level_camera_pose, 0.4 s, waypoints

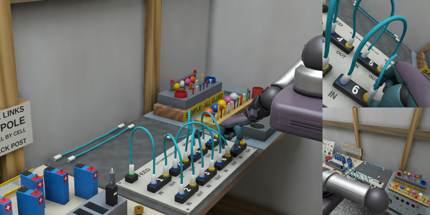R 255 645 1366, -8 100 -1, -87 -6 50, 8, tips 15 30 124, 15 63 125, 6 44 74, -10 40 66, -21 39 59. Base. Camera 714, 1 35 94, 100 -3 0
R564661592492600499413494550008t500500500i500500500m500500500r500500500l500500500 B500500500

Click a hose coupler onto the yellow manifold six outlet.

R563661591492600499413494550008t500501500i500499500r500500499
